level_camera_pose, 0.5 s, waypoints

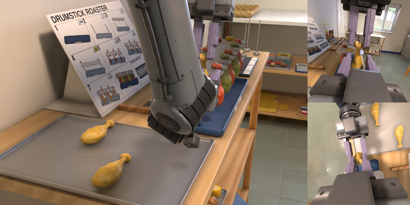R 104 180 751, -13 94 -32, -93 0 37, 20. L 109 228 750, 37 -7 93, 93 6 -36, 39. Base. Camera 397, 0 36 93, 100 0 0
R526545438487594468407500537020 L527557437537493593593506464039 B500500500

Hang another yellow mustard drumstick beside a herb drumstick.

R527545439488594468407500537015 L527557436537494593593506464045 B500499500
